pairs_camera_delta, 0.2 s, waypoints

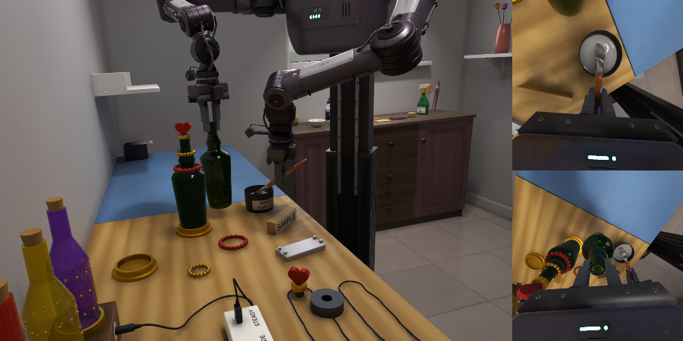R -126 -124 1067, 6 96 27, 69 -23 68, 26. L 68 26 1104, 1 88 48, 31 -46 83, 10. Base. Camera 429, -6 -96 -27

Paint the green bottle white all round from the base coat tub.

R: position x=+1 y=-1 z=-1 rotation rx=+0.0 ry=-0.2 rz=-0.1 grip=-26 | L: position x=+3 y=+0 z=-1 rotation rx=+0.5 ry=-1.6 rz=+2.0 grip=-10 | base forward=+0 left=+0 turn_left=+0.0
